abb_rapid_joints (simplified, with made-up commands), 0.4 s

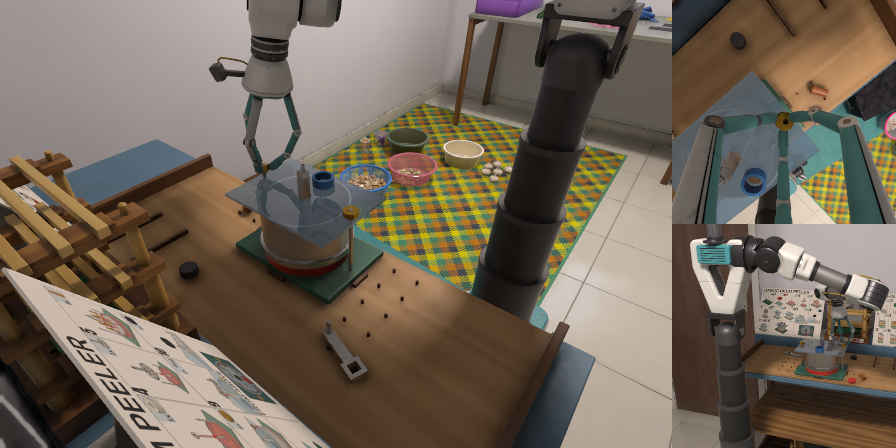R joints 17 69 -42 126 50 -86 -152, 421 -399 176, 9 -14 -99, -93 -36 -4, 19, tips 0 -17 198, 14 7 198, -14 7 198. Torso joints 539. Base. Camera 866 172 567, -60 -53 -60, -65 76 -2
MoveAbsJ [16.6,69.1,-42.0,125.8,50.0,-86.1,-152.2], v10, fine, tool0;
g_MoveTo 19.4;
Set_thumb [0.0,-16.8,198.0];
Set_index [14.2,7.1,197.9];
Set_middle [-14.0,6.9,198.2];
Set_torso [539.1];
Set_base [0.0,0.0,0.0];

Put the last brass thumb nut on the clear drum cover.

MoveAbsJ [16.4,68.8,-42.4,125.0,49.4,-85.4,-152.9], v10, fine, tool0;
g_MoveTo 4.6;
Set_thumb [0.0,-9.9,196.0];
Set_index [6.2,1.1,194.9];
Set_middle [-6.9,1.4,195.7];
Set_base [0.0,0.1,0.0];
